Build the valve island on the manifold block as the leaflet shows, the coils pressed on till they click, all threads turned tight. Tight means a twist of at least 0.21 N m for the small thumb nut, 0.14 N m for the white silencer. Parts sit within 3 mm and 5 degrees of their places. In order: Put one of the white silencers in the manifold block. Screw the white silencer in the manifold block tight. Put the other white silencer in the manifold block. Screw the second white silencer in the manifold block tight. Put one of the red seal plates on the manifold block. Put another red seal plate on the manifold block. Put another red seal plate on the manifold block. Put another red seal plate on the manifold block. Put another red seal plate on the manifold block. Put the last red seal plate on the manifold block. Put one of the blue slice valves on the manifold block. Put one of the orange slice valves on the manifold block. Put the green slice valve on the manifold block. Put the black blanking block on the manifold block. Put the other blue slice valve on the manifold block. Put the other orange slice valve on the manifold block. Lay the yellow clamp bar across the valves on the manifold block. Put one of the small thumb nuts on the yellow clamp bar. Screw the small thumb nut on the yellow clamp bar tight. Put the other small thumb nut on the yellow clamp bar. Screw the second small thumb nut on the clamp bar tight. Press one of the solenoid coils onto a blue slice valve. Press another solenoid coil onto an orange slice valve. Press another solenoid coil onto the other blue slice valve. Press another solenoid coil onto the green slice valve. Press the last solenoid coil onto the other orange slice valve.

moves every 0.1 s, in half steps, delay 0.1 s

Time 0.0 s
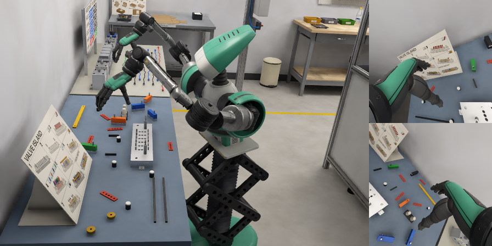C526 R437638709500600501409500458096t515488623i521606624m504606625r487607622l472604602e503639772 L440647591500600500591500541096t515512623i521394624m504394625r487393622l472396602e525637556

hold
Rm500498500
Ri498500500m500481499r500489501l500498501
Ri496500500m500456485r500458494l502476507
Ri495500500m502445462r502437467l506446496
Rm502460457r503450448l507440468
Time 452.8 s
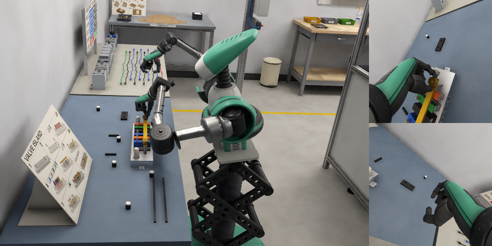C526 R464666745500600500400500491016t517525606i517568608m507544574r490540566l479539559e556661775 L466695672500600500581500442005t500470625i530444626m507456570r490458562l479459557e489676577

Lt505505500i497492501
Lt512508500i488491500
Lt517507500i484493500
Lt514503499i488498499
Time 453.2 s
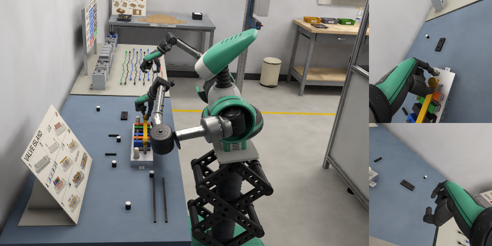C526 R464666745500600500400500491016t517525606i517568608m507544574r490540566l479539559e556661776 L466695672500600500581500442016t507476625i524434626m507456570r490458562l479459557e489676577

Lt507495499i494506499
Lt503486497i500515497
Lt501482496i502518496
Lt497483496i503516495
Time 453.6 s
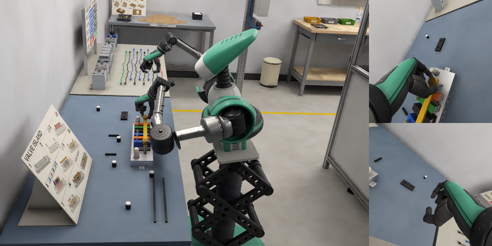C526 R464666745500600500400500491016t517525606i517568608m507544574r490540566l479539559e556661775 L466695672500600500581500442013t517475624i515437626m507456570r490458562l479459557e489676577

Li503516495
Lt496483496i504516495
Lt497482496i504517495
Lt497481496i504517494
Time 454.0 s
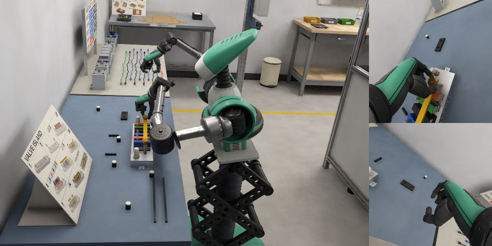C526 R464666745500600500400500491016t517525606i517568608m507544574r490540566l479539559e556661775 L466695672500600500581500442012t513474624i518438626m507456570r490458562l479459557e489676577

Lt498480496i502517494
Lt500479496i501517494
Lt501479497i499517495
Lt503479497
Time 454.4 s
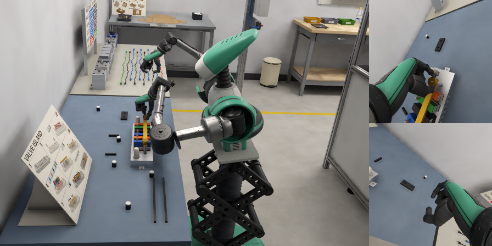C526 R465666745500600500400500491016t517525606i517568608m507544574r490540566l479539559e556661775 L466695672500600500581500442007t505471625i526442625m507456570r490458562l479459557e489676577

Lt496497500i503500501
Lt495500499i505497500
Lt496501499i505496500
Lt501504500i500493500
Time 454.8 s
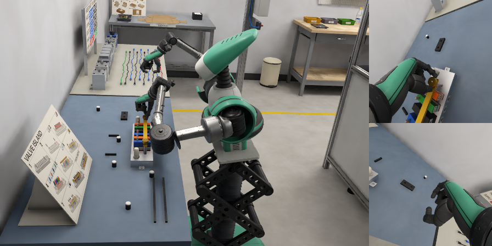C526 R465666745500600500400500491016t517525606i517568608m507544574r490540566l479539559e556661775 L466695672500600500581500442006t499470625i531442626m507456570r490458562l479459557e489676577

Lt509507500i492491500
Lt515507500i485492500
Lt516505500i486495500
Lt510498499i492502499
